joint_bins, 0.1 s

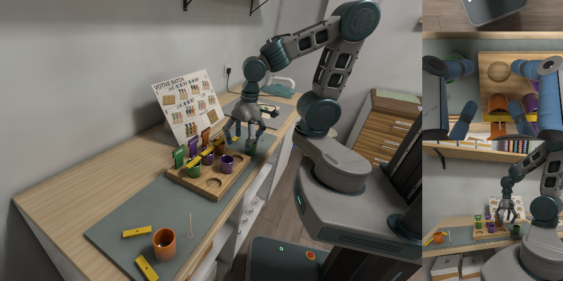R joints 62 -72 -11 138 0 53 -16, 374 -105 124, 1 0 -100, 90 43 1, 80, tips 0 -49 157, 49 0 157, 0 49 158, -49 0 158. Torso joints 572. Camera 357 580 520, 17 -84 -52, -97 -23 5

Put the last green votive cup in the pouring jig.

142 127 130 127 128 126 115 127 128 128 128 128 128 128 128 128 128 128 128 128 128
